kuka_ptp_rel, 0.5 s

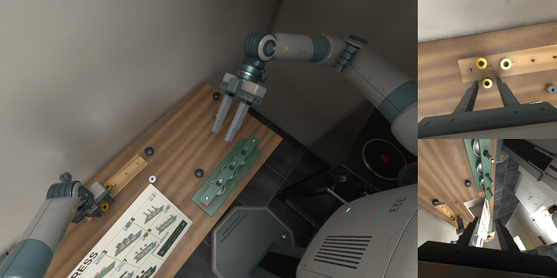R joints 63 43 -63 114 -69 69 -12, 482 -39 308, -26 73 -64, -90 6 44, 50. L joints 84 45 -120 80 -88 55 -140, 640 390 27, 0 0 -100, 9 -100 0, 53. Torso joints 895. Base. Camera 333 211 876, 26 -33 -91, -70 -72 6

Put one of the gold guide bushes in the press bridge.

R: PTP_REL {A1 0.52, A2 0.43, A3 -0.30, A4 -0.65, A5 0.03, A6 1.53, A7 -0.81}
L: PTP_REL {A1 0.79, A2 0.38, A3 0.13, A4 0.59, A5 0.26, A6 0.79, A7 -0.05}
L: GRIP(1.3)
